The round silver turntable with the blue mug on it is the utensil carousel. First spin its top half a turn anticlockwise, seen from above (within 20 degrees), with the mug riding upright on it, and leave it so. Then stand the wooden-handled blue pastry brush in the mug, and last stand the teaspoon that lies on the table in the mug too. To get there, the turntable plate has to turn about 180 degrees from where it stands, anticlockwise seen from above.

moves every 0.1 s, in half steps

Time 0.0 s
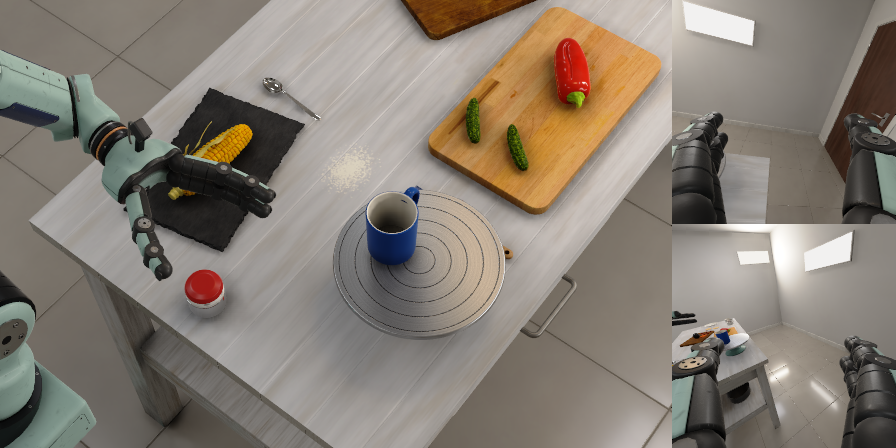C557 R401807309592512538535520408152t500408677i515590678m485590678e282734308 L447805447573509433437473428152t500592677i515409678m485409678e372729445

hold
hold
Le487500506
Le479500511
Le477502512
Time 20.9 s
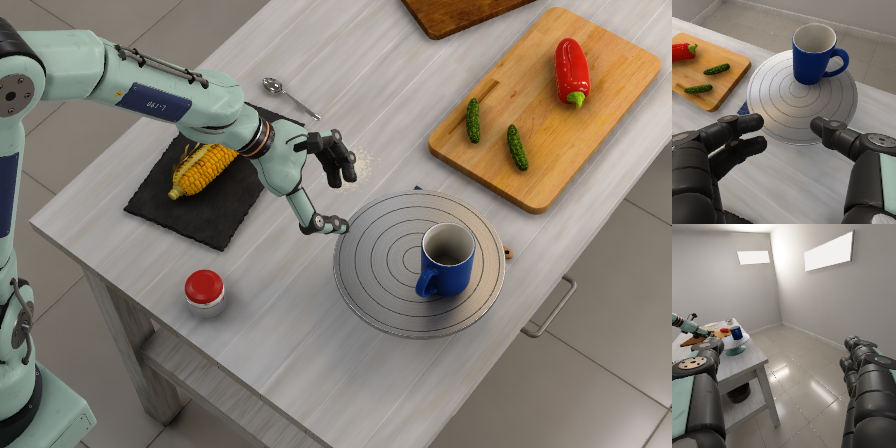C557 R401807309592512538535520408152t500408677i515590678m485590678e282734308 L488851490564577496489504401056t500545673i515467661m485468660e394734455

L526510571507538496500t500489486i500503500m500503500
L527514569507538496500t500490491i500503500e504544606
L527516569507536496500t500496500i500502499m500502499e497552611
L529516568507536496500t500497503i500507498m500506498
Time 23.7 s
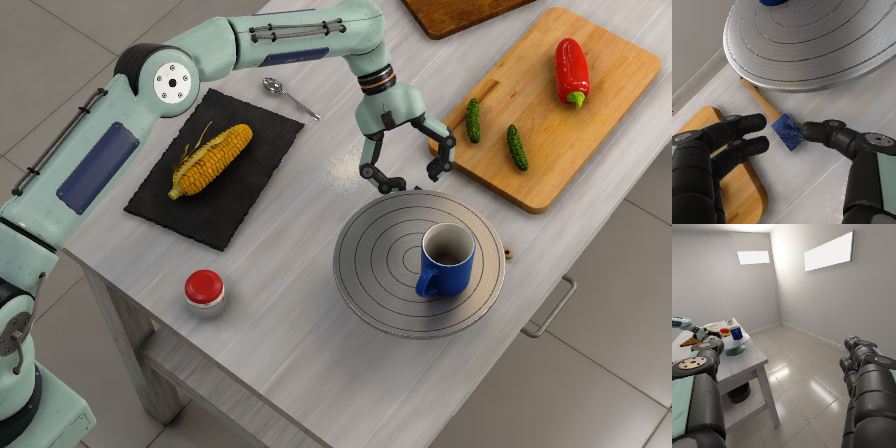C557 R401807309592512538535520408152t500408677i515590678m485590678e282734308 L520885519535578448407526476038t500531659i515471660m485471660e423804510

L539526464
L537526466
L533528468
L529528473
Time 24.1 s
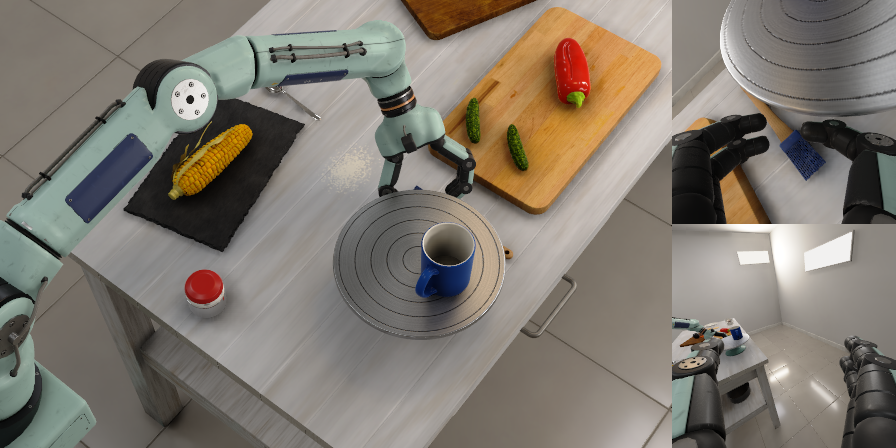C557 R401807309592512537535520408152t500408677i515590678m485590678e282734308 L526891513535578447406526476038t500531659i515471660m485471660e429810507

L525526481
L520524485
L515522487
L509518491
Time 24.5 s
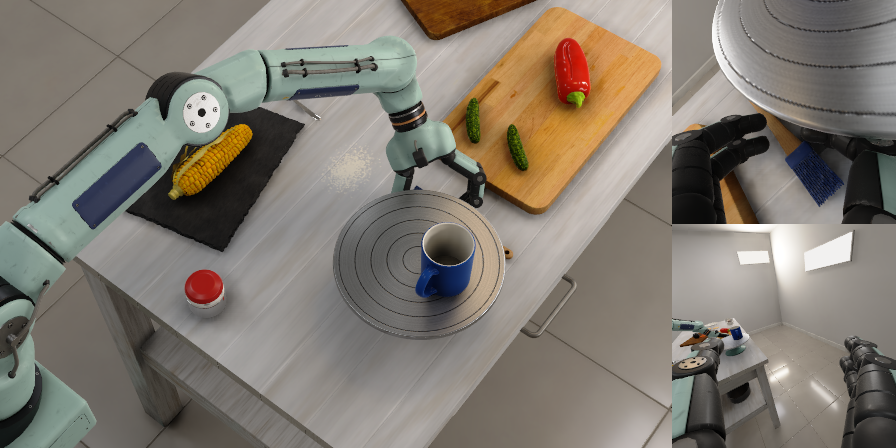C557 R401807309592512538535520408152t500408677i515590678m485590678e282734308 L531896509535578448407526476038t500531659i515471660m485471660e433814504

L503516497
L500512500
hold
Lt500497500i500503500m500503500
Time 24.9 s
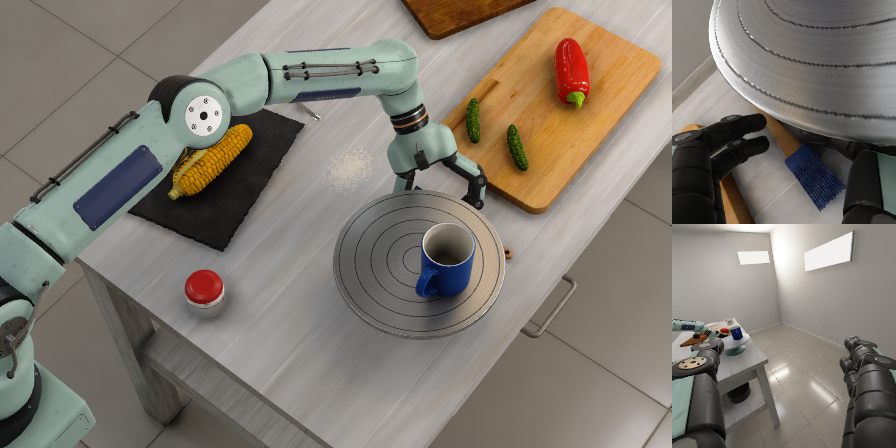C557 R401807309592512538535520408152t500408677i515590678m485590678e282734308 L531897509535578448406525476037t500531658i515471660m485471660e434815504

Lt500495500i500505500m500505500
L503510501m500505500
Li500505500m500505500
Lt500497500i500505500m500505500
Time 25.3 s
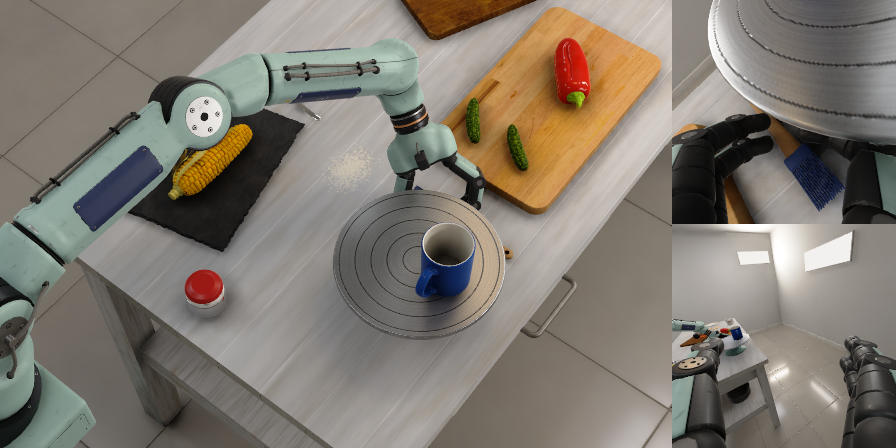C557 R401807309592512538535520408152t500408677i515590678m485590678e282734308 L531897509534578448406525476028t500527658i515476660m485477660e434816504

Lt500497500i500505500m500505500
Lt500496500i500505500m500505500
Lt500496500i500505500m500499500
Lt500495500i500505500m500499500
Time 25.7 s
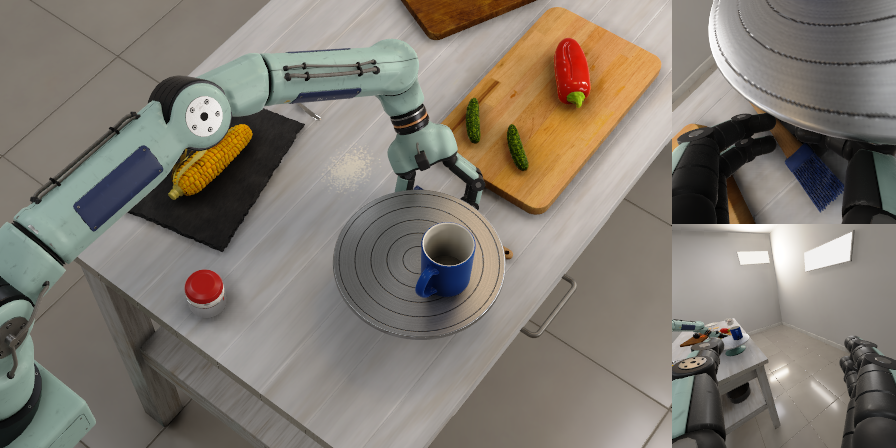C557 R401807309592512538535520408152t500408677i515590678m485590678e282734308 L531897509535578448406526476021t500524658i515482660m485479660e434816504

Lt500495500i500505500
Lt500495500i500505500
Lt500495500i500505500
Lt500495500i500505500
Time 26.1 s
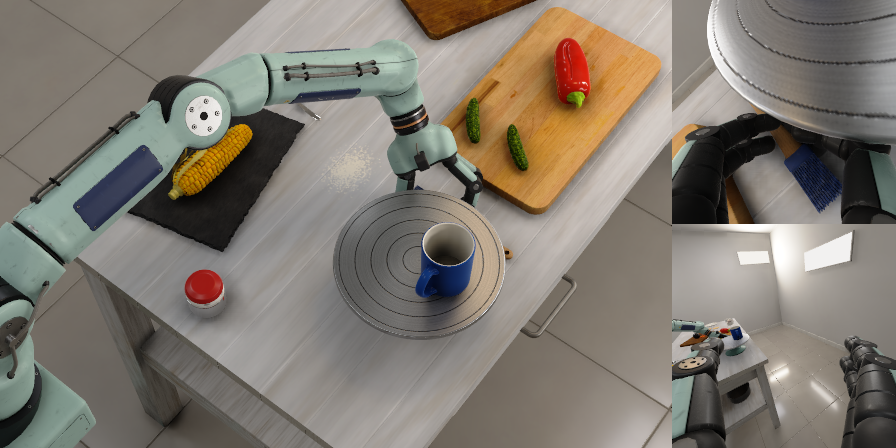C557 R401807309592512538535520408152t500408677i515590678m485590678e282734308 L531897509535578448406526476014t500520659i515488660m485478660e434816504

Li500505500
Lt500496500i500505500
Lt500495500i500503500
hold
Lt500495499
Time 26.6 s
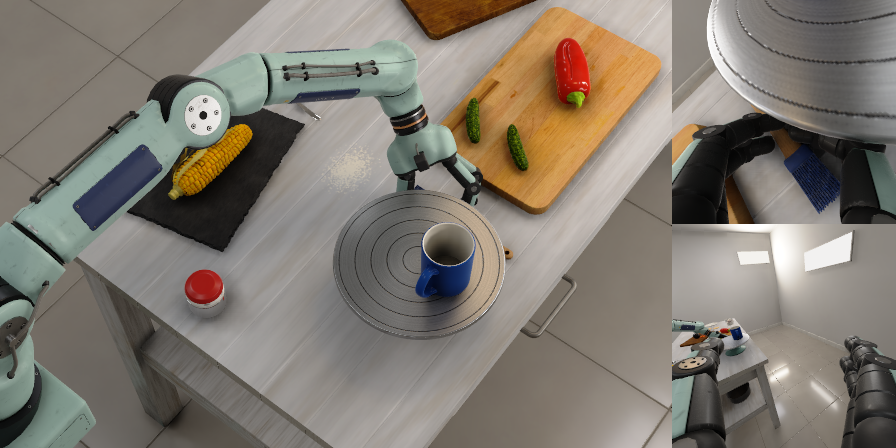C557 R401807309592512538535520408152t500408677i515590678m485590678e282734308 L531897509535578448407526476008t500516660i515493660m485478660e434815504

Lt500495499m500500501
Lt500495499
Lt500499498i500501499m500501500
Lt500497497i500502499m500503499
L498504501
L491504505
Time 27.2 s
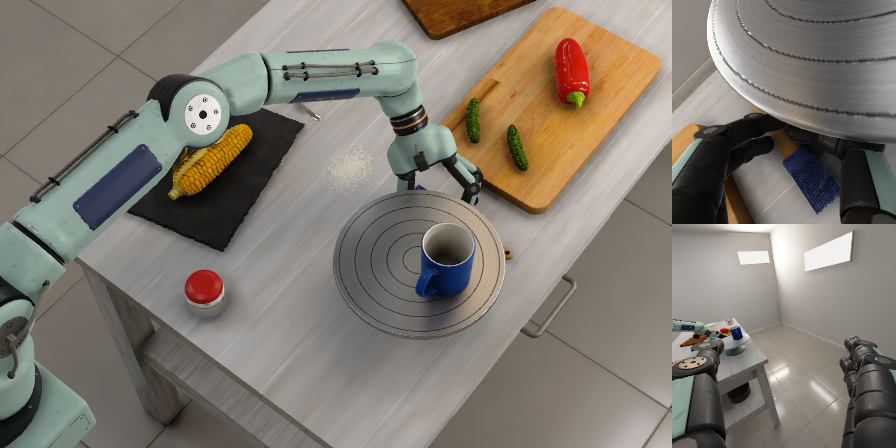C557 R401807309592512538535520408152t500408677i515590678m485590678e282734308 L532897509536578448407527476007t500515659i515495659m485477659e433815504

L482502515
L470502525
L460500532
L454500534i500501500m500505499
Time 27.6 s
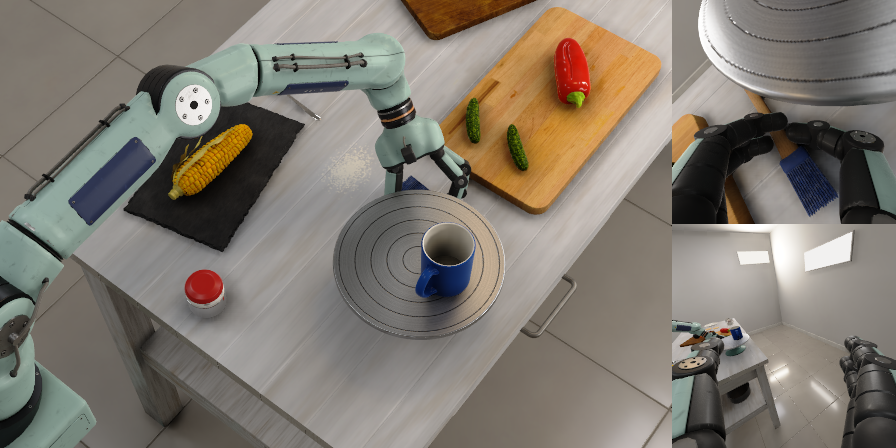C557 R401807309592512538535520408152t500408677i515590678m485590678e282734308 L525897514536578448407527476006t500514658i515495659m485476660e430813507

L453500537501502502500i500502499m500505498
L453500535501506502500m500505498
L454500534501508502500t500497499m500505498
L454500534503512501500t500498499
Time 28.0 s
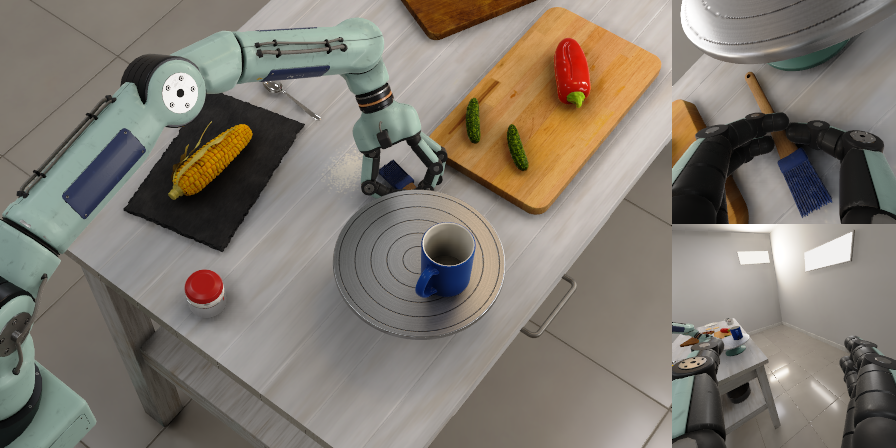C557 R401807309592512538535520408152t500408677i515590678m485590678e282734308 L516897521533578447406526480005t500514658i515497658m485477660e424811511

L454500532505514503500
L454502532506516504500t500499500i500499501m500503499
L453502530506518504500t500499500
L453502530505518503500
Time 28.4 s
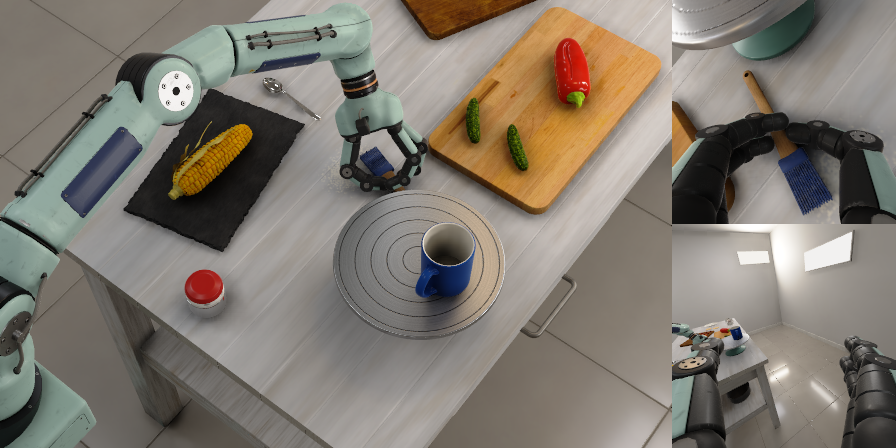C557 R401807309592512538535520408152t500408677i515590678m485590678e282734308 L506897528525581447404525492005t500514659i515496659m485477660e422812512

L452502533505518503500m500504498
L452502533506516504500t500499499
L455502530506514504500t500498499i500501499m500505498
L458502527503510503500
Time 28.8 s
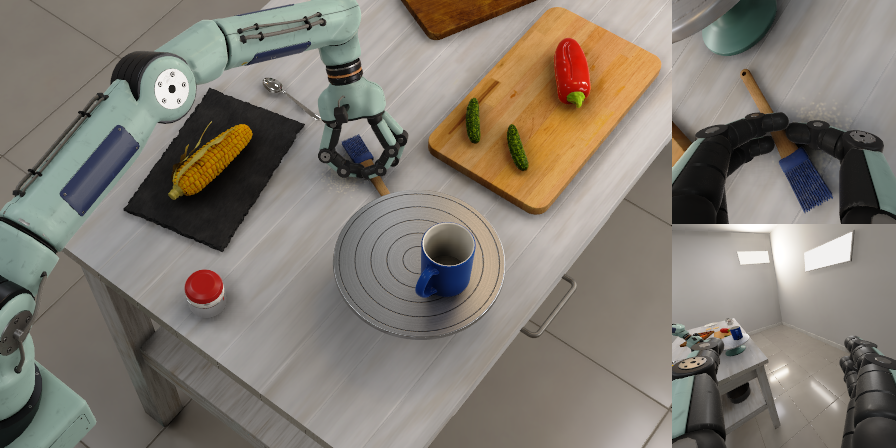C557 R401807309592512538535520408152t500408677i515590678m485590678e282734308 L497897533519583448403524503005t500514658i515496659m485477660e420813514

L465502522503506501500t500497499
L475502515
L487502506t500499499m500503499
Lt500501500m500501500
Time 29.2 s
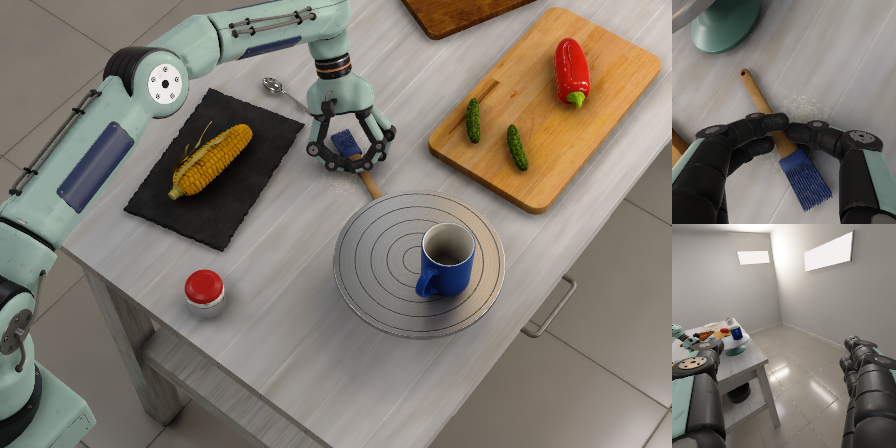C557 R401807309592512538535520408152t500408677i515590678m485590678e282734308 L492897537517584448403523505004t500514659i515497658m485477660e418812515

L496502501i500499500m500499500
Li500498500
L498502501t500502500m500499500
Lt500502500i500498500m500499500
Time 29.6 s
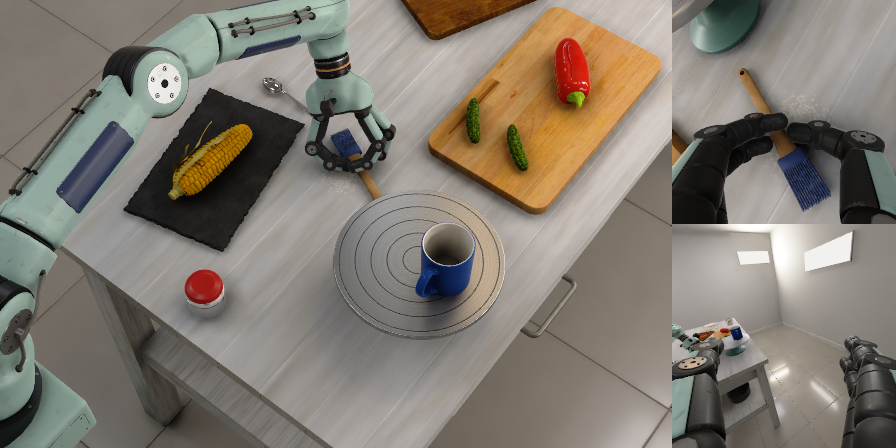C557 R401807309592512538535520408152t500408677i515590678m485590678e282734308 L491897537517584448403523506008t500515659i515495658m485475660e417812515

Lt500506500i500494500m500495500
Lt500509500i500487501m500491500
Lt500512501i500482501m500488503
Lt500510501i500483501m500492503
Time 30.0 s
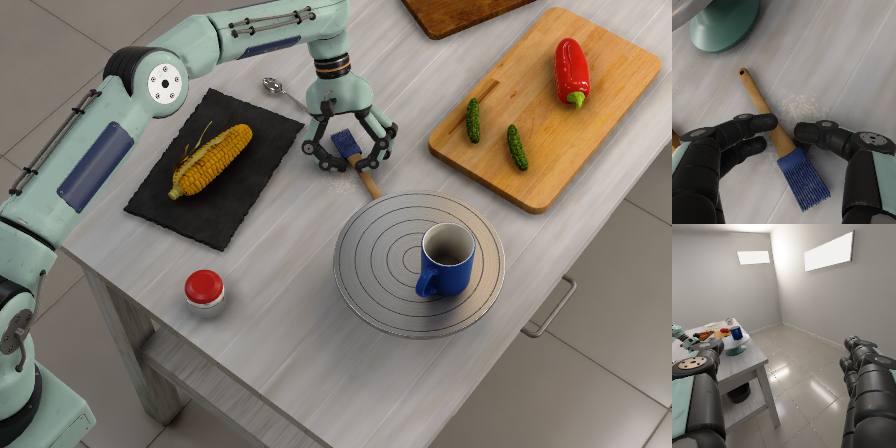C557 R401807309592512538535520408152t500408677i515590678m485590678e282734308 L491897537517584448403523505029t500525658i515481659m485465661e417812515

Lt500508501i500489501m500497501
Lt500506502m500501499
L500502500t500505501m500502498
Lm500503499
Lm500503499
Lm500503500
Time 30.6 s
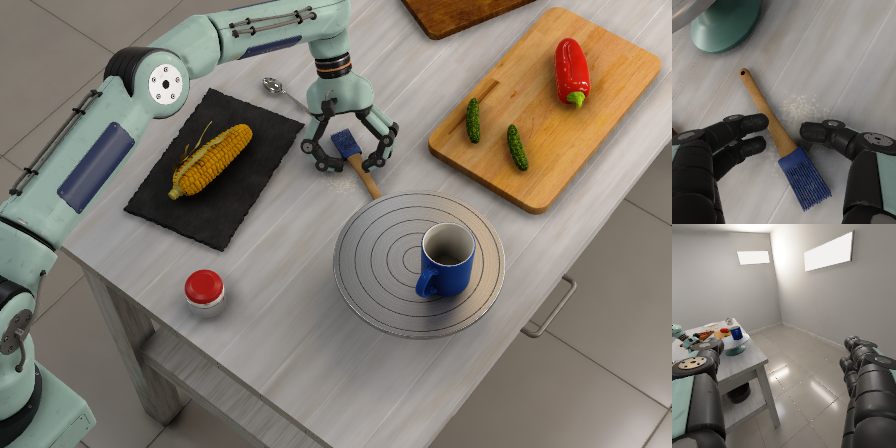C557 R401807309592512538535520408152t500408677i515590678m485590678e282734308 L492897537517584448403523505037t500530658i515473660m485468660e418812515

Lm500503500
Lt500502501m500503500
Lm500503500
L499502498t500500501
L504498492500496500500t500501500m500501500e489490504
L511496482502490499500t500498499i500502499m500502499
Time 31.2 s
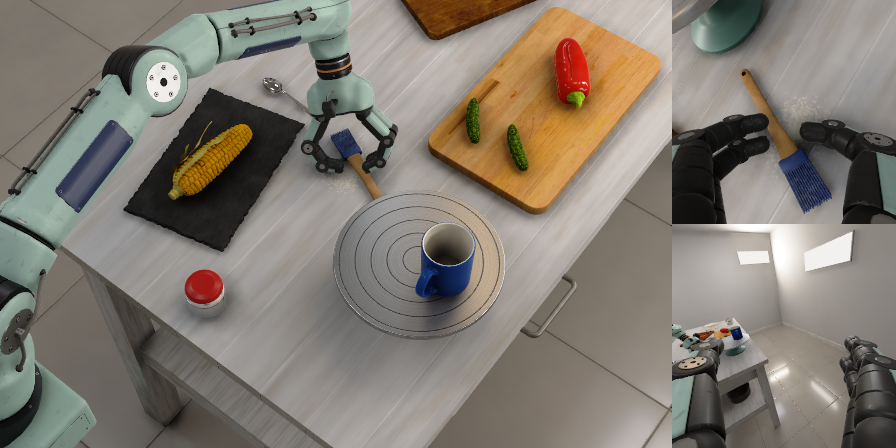C557 R401807309592512538535520408152t500408677i515590678m485590678e282734308 L492897536517584449403522504036t500530659i515473660m485471660e417811515

L519494468506480498500t500496499i500503499m500503499
L524496458508472499500t500495499i500503499m500503499
L527498453508468499500
L527500453508468499500t500502501i500498501m500500501
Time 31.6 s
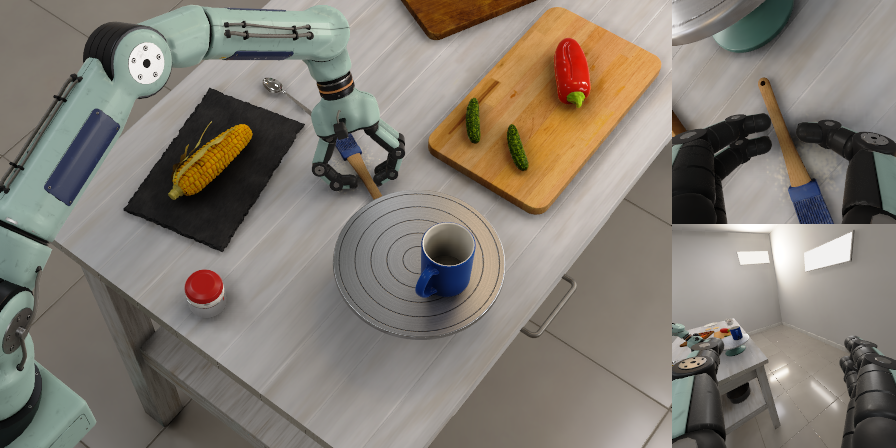C557 R401807309592512537535520408152t500408677i515590678m485590678e282734308 L498897527527586458404523485028t500526657i515476659m485474659e414798513

L522502459508472499500i500497501
L516506467508480499500
L512512479504488501500
L507516489
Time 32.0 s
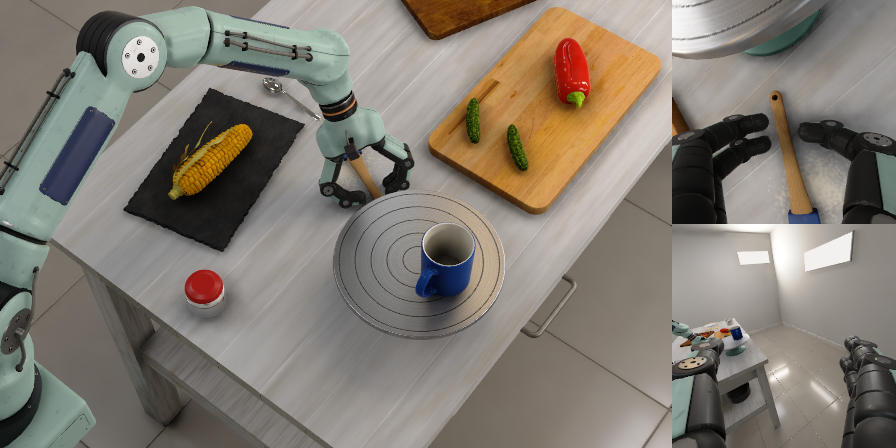C557 R401807309592512538535520408152t500408677i515590678m485590678e282734308 L501898522532588465406524475032t500528658i515473660m485473660e414788509

hold
L503514497t500496501i500503500m500504499
Lt500495502i500505501m500505500
Lm500505500
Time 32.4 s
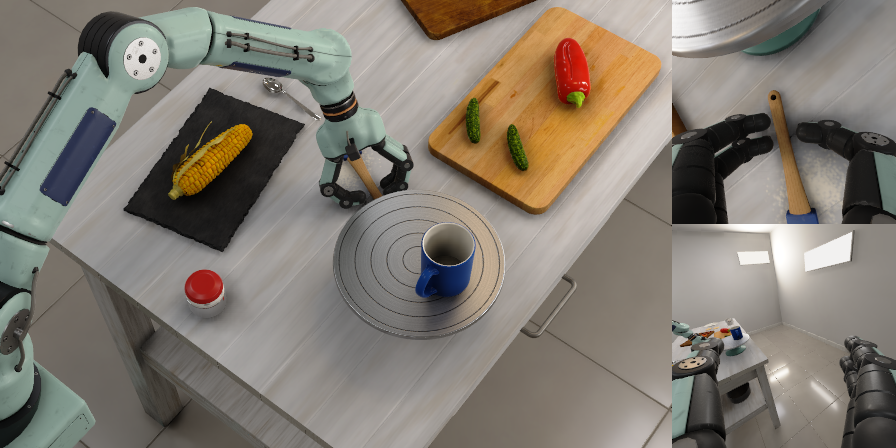C557 R401807309592512538535520408152t500408677i515590678m485590678e282734308 L501898522530589465406522474026t500525658i515476660m485477660e415789509

Li500505500m500505500
Lt500497501i500506500m500505500
Li500506500m500505500
Lt500497501i500505500m500505500
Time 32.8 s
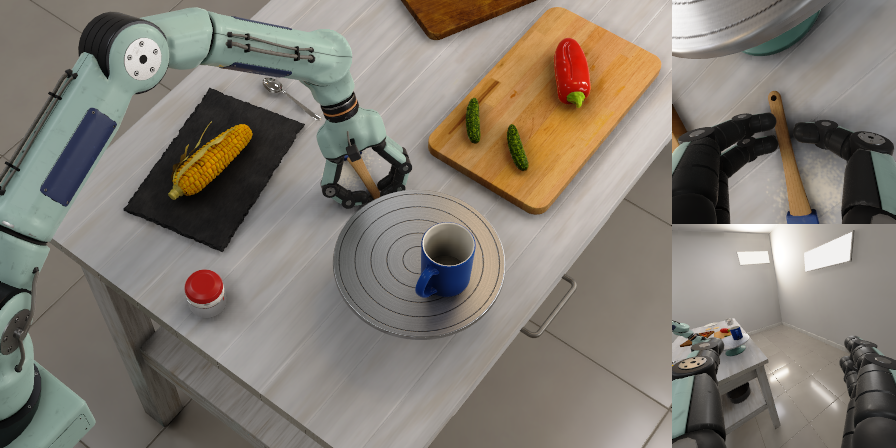C557 R401807309592512538535520408152t500408677i515590678m485590678e282734308 L501898522530589465406522474018t500522658i515482661m485482660e415789509

Lt500497501i500506500m500505500
L504512499t500496501i500506500m500502500
Lt500496501i500506500m500499500
Lt500496500i500506499
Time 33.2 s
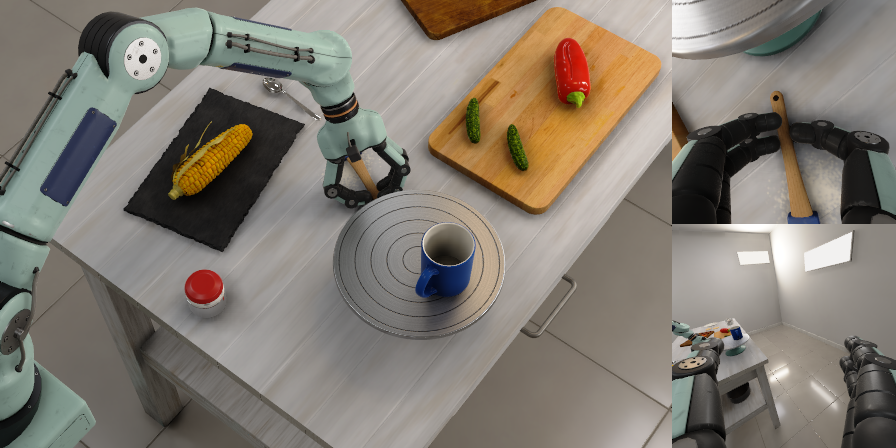C557 R401807309592512538535520408152t500408677i515590678m485590678e282734308 L501898522531589466406523474009t500518658i515489661m485484660e415789509

Lt500496501
Lt500496501i500503500
Lt500497498i500503498m500504499
Lt500493495i500507495m500509496
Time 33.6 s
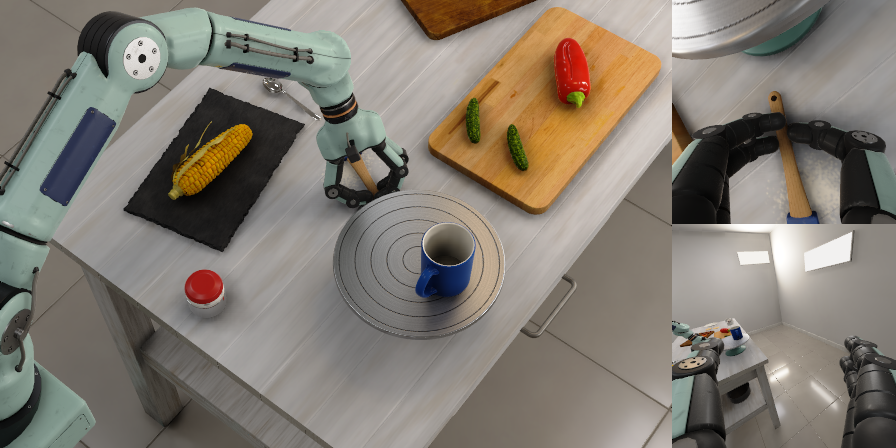C557 R401807309592512538535520408152t500408677i515590678m485590678e282734308 L501898522531589466406523474005t500516658i515494659m485483659e415788509

Lt500488492i500510493m500513494
L502508499
L502502499t500487493i500505498m500514495
L502496499t500487493
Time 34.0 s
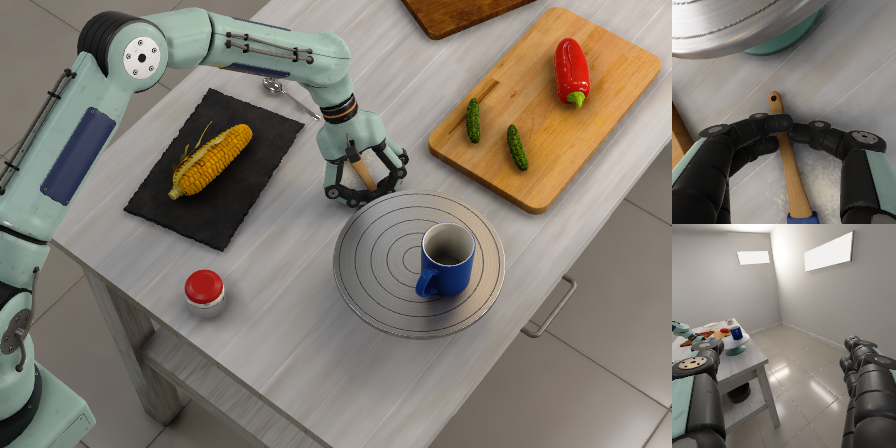C557 R401807309592512538535520408152t500408677i515590678m485590678e282734308 L501898522531589466406523474000t500515658i515501655m485483660e415788509

L502488499t500486493i500503500m500515494
L499478504t500486492i500504499m500517493
L497470511t500490494i500502500m500516493
L494464519t500494497i500500501m500513495
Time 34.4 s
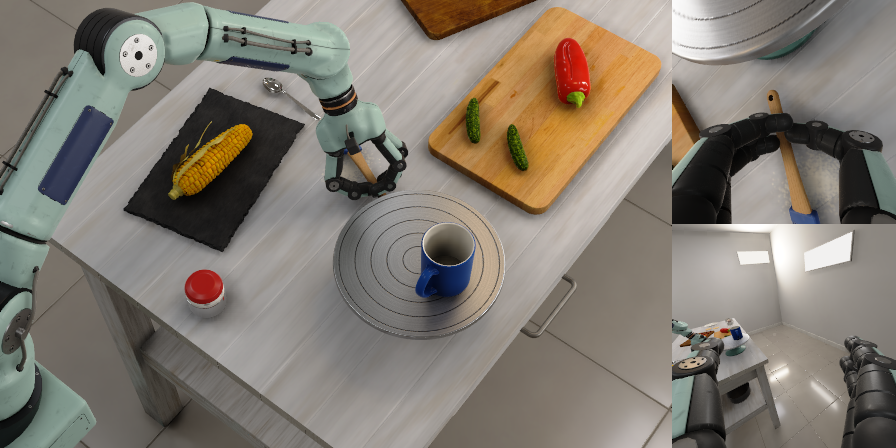C557 R401807309592512538535520408152t500408677i515590678m485590678e282734308 L501893523532588465406523474000t500512658i515501656m485484662e414786508

L490458527t500495497m500511494
L489458531t500495498i500500501
L492468526t500493496i500501500m500512493
L496482512t500492495i500502499m500513492
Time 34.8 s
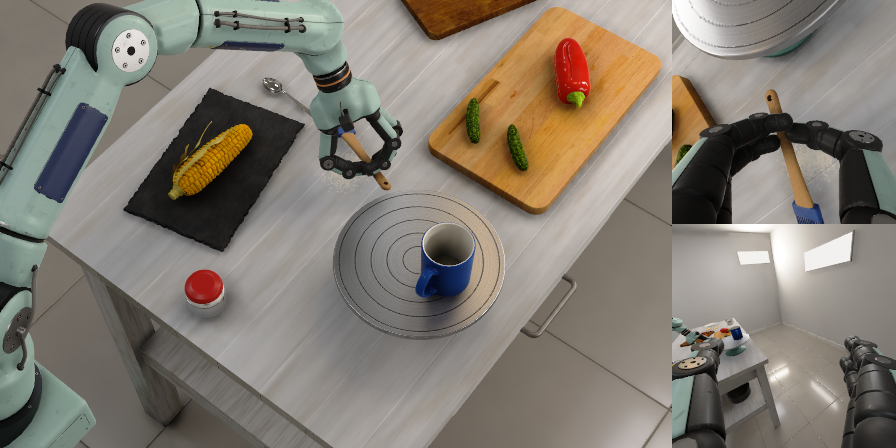C557 R401807309592512538535520408152t500408677i515590678m485590678e282734308 L499886528532588465406523474000t500513658i515501656m485484662e412784508

L499492504t500491495
L498498501i500503499m500514492
hold
hold
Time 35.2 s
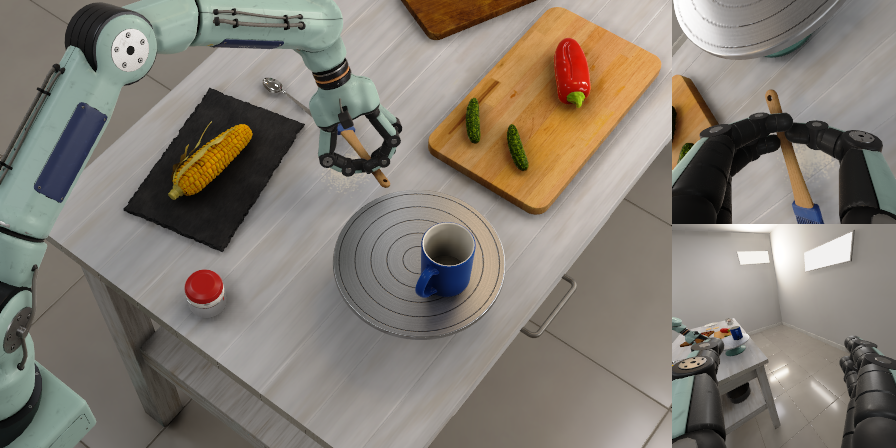C557 R401807309592512538535520408152t500408677i515590678m485590678e282734308 L499886529532588465406523474000t500513658i515501656m485485662e411784508

L500488500
L500472500
L500452500499500498500
L500438500496498495500
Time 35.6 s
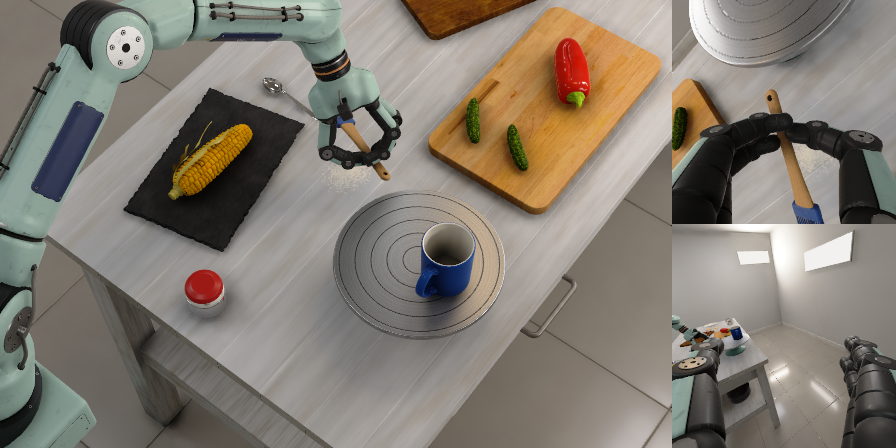C557 R401807309592512538535520408152t500408677i515590678m485590678e282734308 L499879529533588465407524474000t500513658i515501656m485485662e411781507

L501418497491494491500
L502402493485490486500t500490495i500504499m500515491
L507390483481488481500
L511388475478486478500t500489494i500505498m500517490
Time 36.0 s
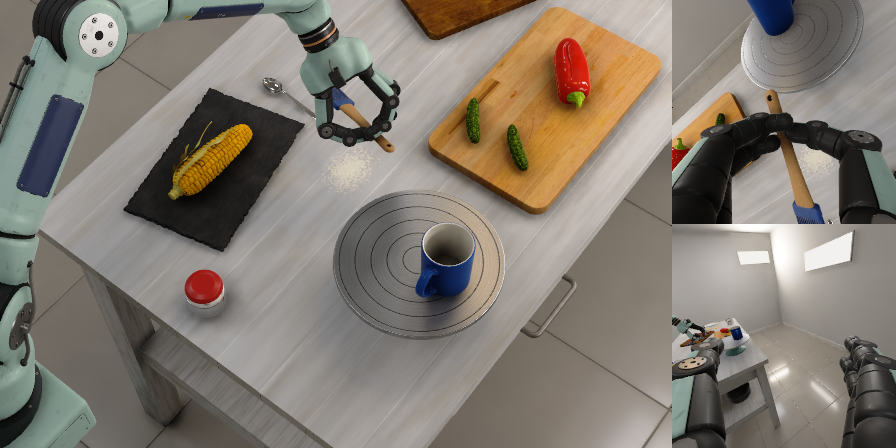C557 R401807309592512538535520408152t500408677i515590678m485590678e282734308 L500858526545579459412531464000t500513659i515501657m485485662e404772505

L518392465475486477500t500488493i500505497m500518489
L523396456475486475500t500487492i500506496m500518488
L528402446475486475500t500486492m500519488
L532408439474484473500
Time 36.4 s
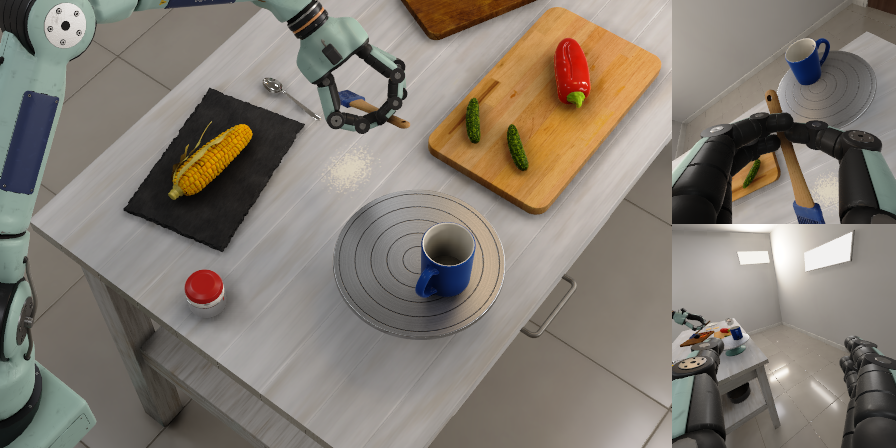C557 R401807309592512538535520408152t500408677i515590678m485590678e282734308 L506836516562563453423539449000t500512659i515501657m485485662e396763501

L537418433472484473500
L539428428472484473500
L542438425472484473500
L543446420474484473500e474490498
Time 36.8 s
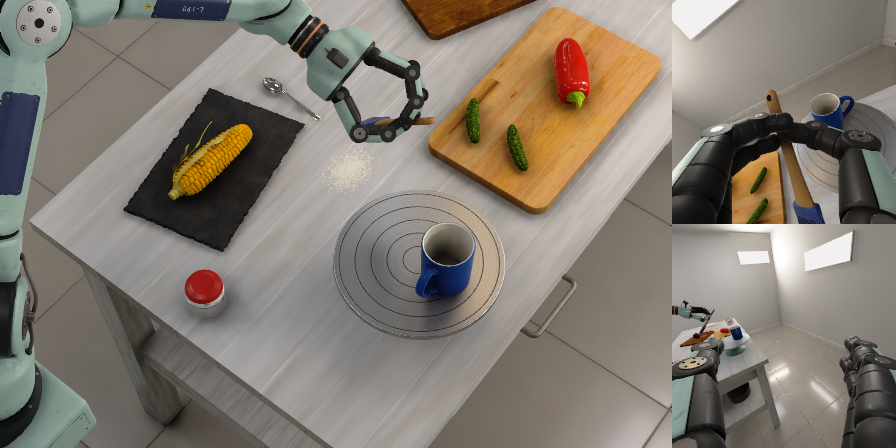C557 R401807309592512538535520408152t500408677i515590678m485590678e282734308 L514822503576543452436541435000t500512659i515501657m485485662e391756496

L542454418473484471500e477500508
L543462420473484471500e483512518
L542470425474484473500
L541476427477484476500
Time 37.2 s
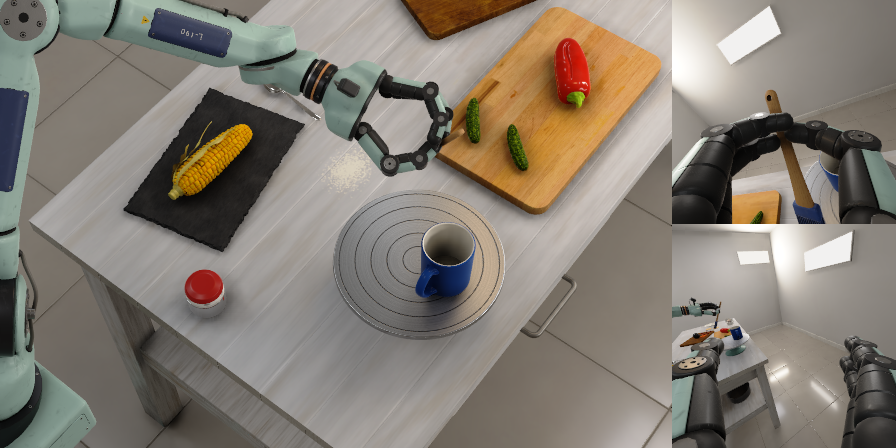C557 R401807309592512538535520408152t500408677i515590678m485590678e282734308 L524813487588518456452539421000t500512659i515501657m485485662e387758499

L535482434478486478500t500487493m500520487
L530486439478488478500
L528492446480488477500e518566549
L527494449480486479500e527576548
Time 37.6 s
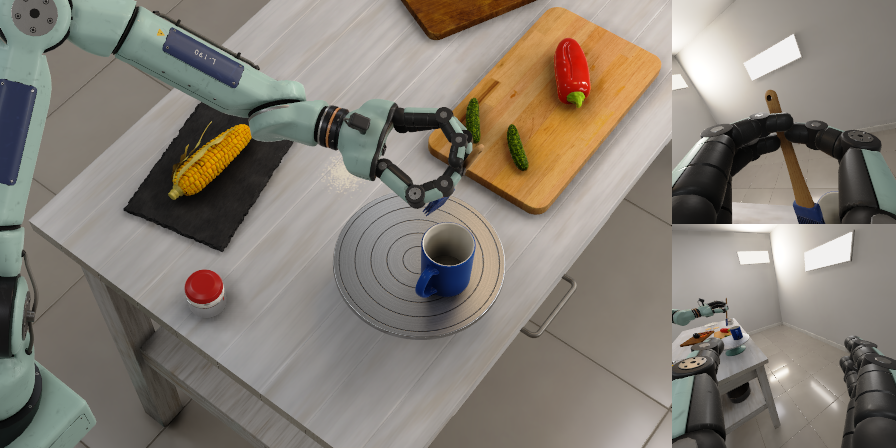C557 R401807309592512538535520408152t500408677i515590678m485590678e282734308 L532809473593495464468532411000t500512659i515501657m485485662e389769508

L526494451480486479500e532582546
L519498462484490484500e533564529
L513500477488492489500t500489494i500506497m500519487
L505500490t500490495i500504498m500518488
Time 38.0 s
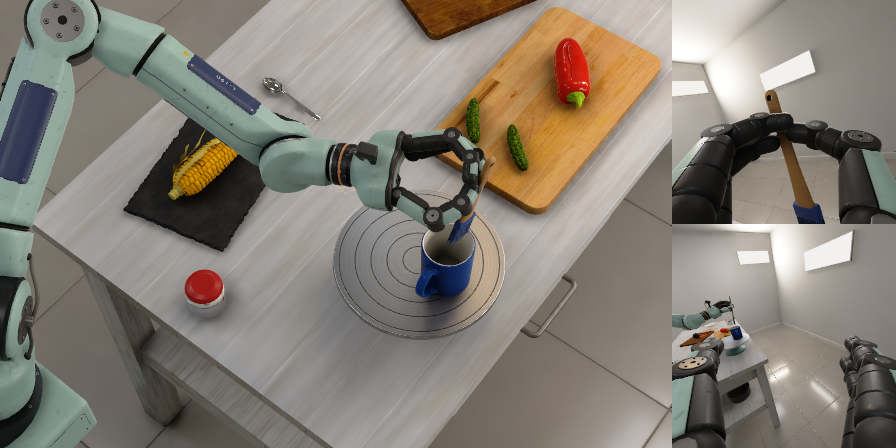C557 R401807309592512537535520408152t500408677i515590678m485590678e282734308 L536809467594482472477525406000t500512659i515501657m485485662e395781515

Lt500492496i500503498m500517488
L500500500499500498500
L500500500
L500500500500500500500
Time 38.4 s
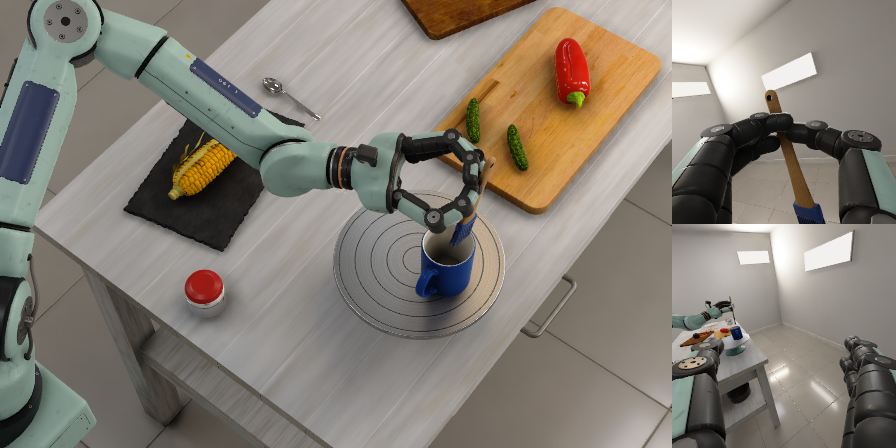C557 R401807309592512538535520408152t500408677i515590678m485590678e282734308 L536809467594481473478525406000t500512659i515501657m485485662e396782515

L498504501501500502500
L496514501501500504500
L496532501503500508500
L498546501504500511500
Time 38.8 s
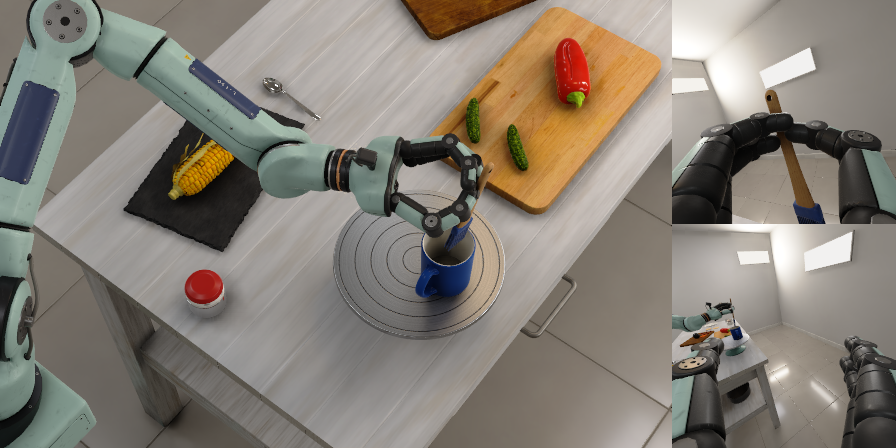C557 R401807309592512538535520408152t500408677i515590678m485590678e282734308 L535813467595486472477525406000t500512659i515501657m485485662e395782515

L500554500506500511500
L502558499506500511500e514504497
L502556499504500511500e516506497
L502550499503500509500i500504498m500518487e513510500
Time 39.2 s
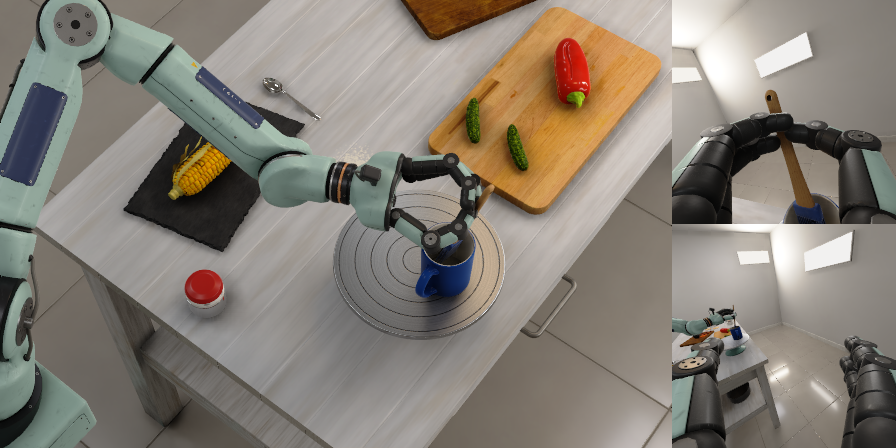C557 R401807309592512538535520408152t500408677i515590678m485590678e282734308 L535825467596494472475526407000t500512659i515501657m485485662e398784515

L499542498t500492497e509514503
L498532501501500504500
L498528501501500504500
L500522500501500504500
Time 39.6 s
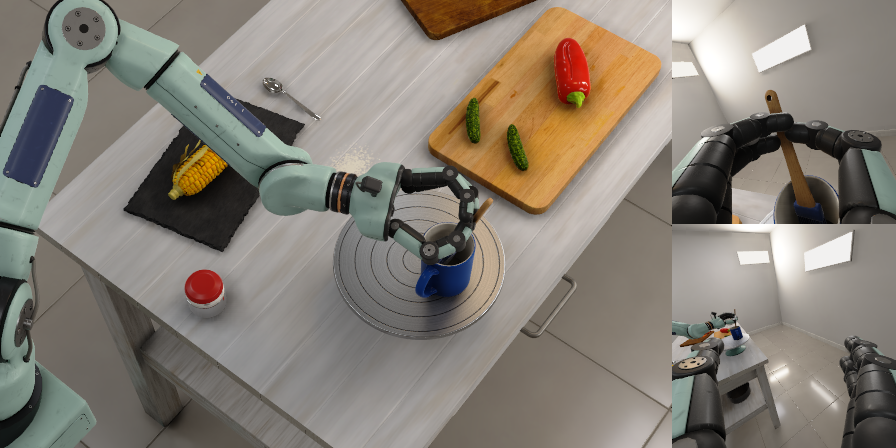C557 R401807309592512538535520408152t500408677i515590678m485590678e282734308 L535832467596496472474527407000t500512659i515502657m485485662e399787516

L500516500
L500508500501500502500
hold
hold
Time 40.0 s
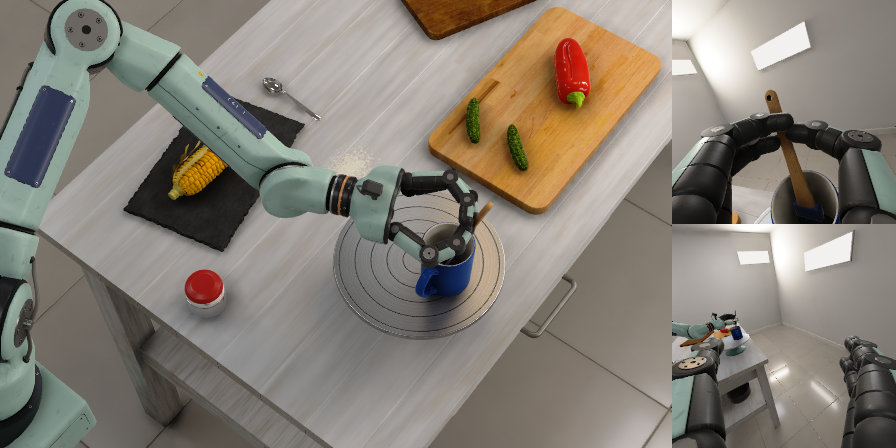C557 R401807309592512538535520408152t500408677i515590678m485590678e282734308 L535834467596497472474527407000t500513659i515502657m485485662e400788516

hold
Lt500494498i500502499m500513492
Lt500498499i500501499m500505497
Lt500501500i500499500m500499500
hold
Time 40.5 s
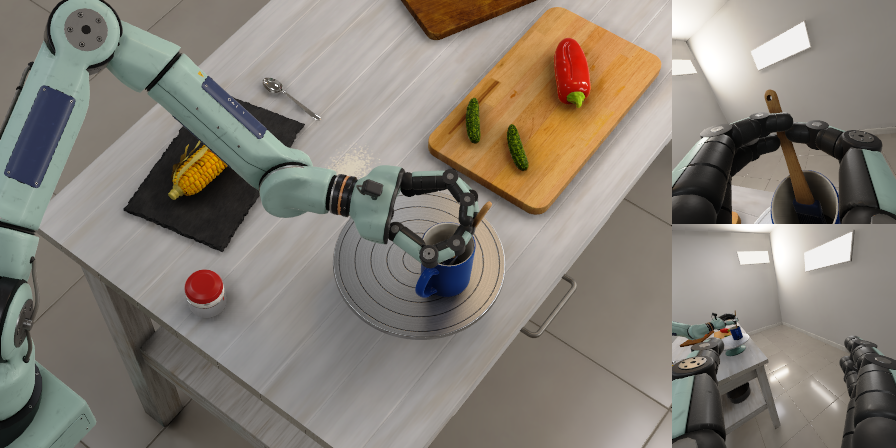C557 R401807309592512538535520408152t500408677i515590678m485590678e282734308 L535834467596497472474527407000t500514659i515501657m485484662e400788516

Lt500501500i500499500m500499500
Lt500501500i500499500m500499500
Lt500503499i500497500m500497499
Lt500506499i500490501m500494499
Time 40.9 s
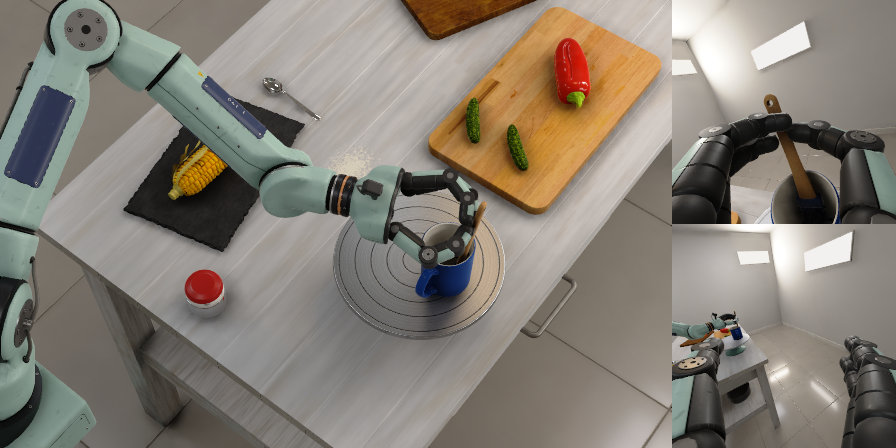C557 R401807309592512538535520408152t500408677i515590678m485590678e282734308 L535834467596497472474527407003t500516659i515499657m485482662e400788516

Lt500509500i500482502m500492498
Lt500510500i500480503m500491499
Lt500511501i500482502m500490499
Lt500510501i500486501
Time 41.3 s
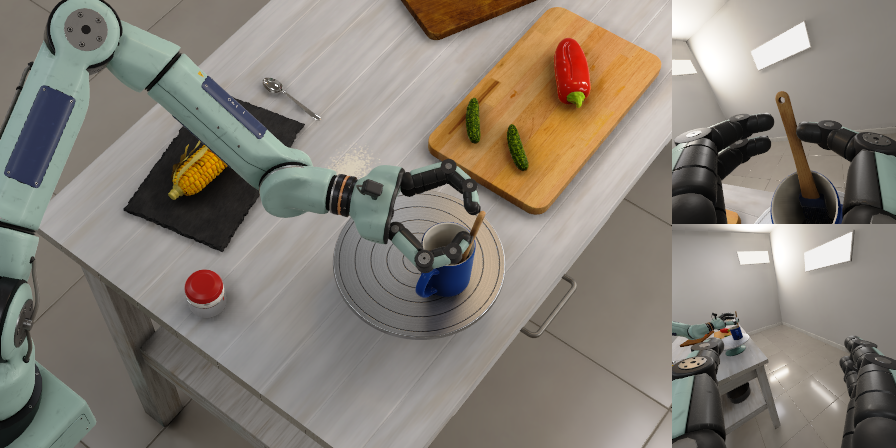C557 R401807309592512538535520408152t500408677i515590678m485590678e282734308 L535834467596497472474527407031t500528659i515477660m485471661e400788516

Lt500506501m500496499
Lt500502500m500500499
Lt500499499m500502500
hold
L498498501
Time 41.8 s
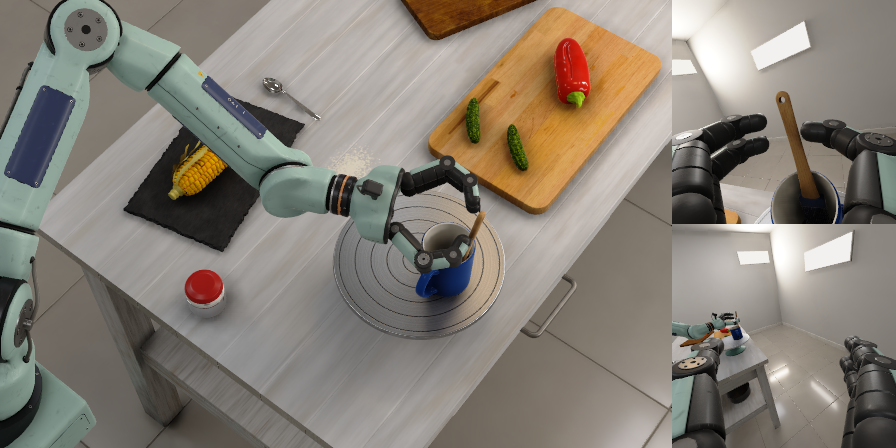C557 R401807309592512538535520408152t500408677i515590678m485590678e282734308 L535834467596497472474527407038t500531659i515471660m485470660e400788516

L492498503
L483498506
L467496509
L456492513e461480504
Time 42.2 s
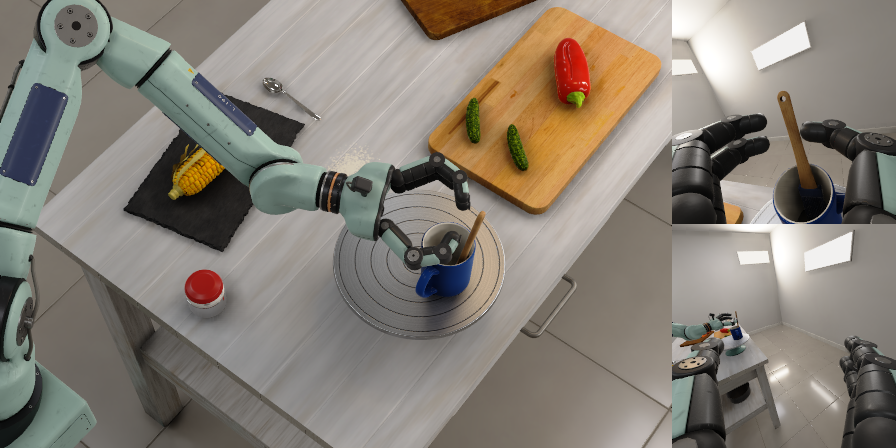C557 R401807309592512538535520408152t500408677i515590678m485590678e282734308 L532833468596498472474527407037t500531659i515471660m485471660e396786517

L446486516e453474503
L441482518e444472502
L433476520e432468499
L431472521e427468497
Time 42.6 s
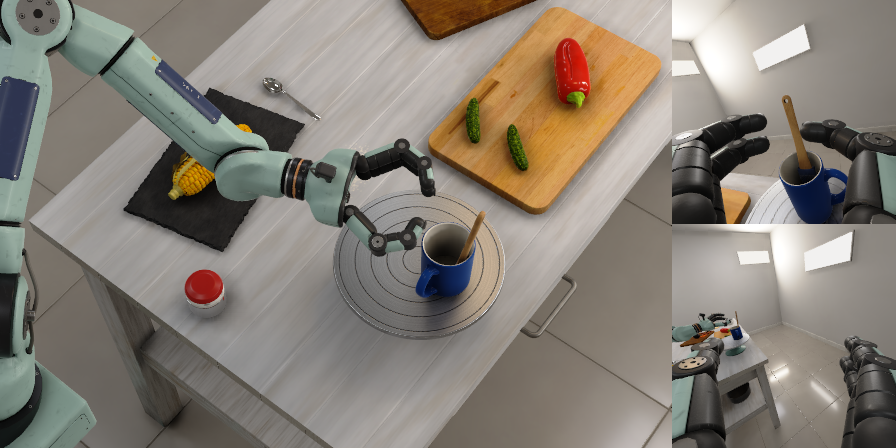C557 R401807309592512538535520408152t500408677i515590678m485590678e282734308 L519830471596498472474527407037t500531659i515471660m485471660e385780516

L437470519e430468494
L446474516e441474492
L461480511
L477488508
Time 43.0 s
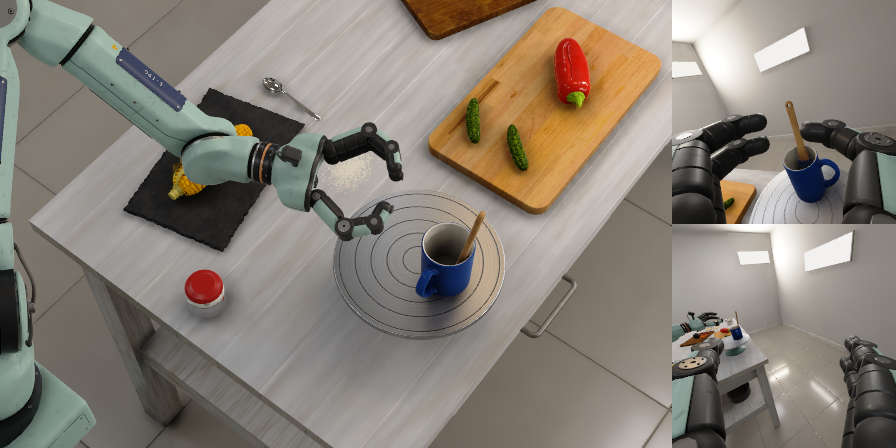C557 R401807309592512538535520408152t500408677i515590678m485590678e282734308 L507824475596498472474527407037t500531659i515471660m485471660e372773514

L491494503
hold
L500500500
hold
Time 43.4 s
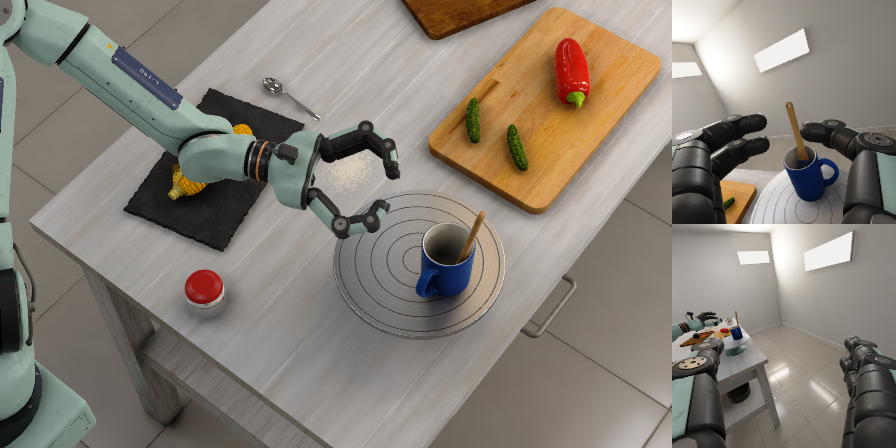C557 R401807309592512538535520408152t500408677i515590678m485590678e282734308 L506824475596497472474527407037t500531659i515471660m485471660e370773514

hold
L497504505496496501500t500496500i500504500m500504500
L494510513493490504500t500495500i500505500m500505500
L488516521491482509500i500505500m500505500
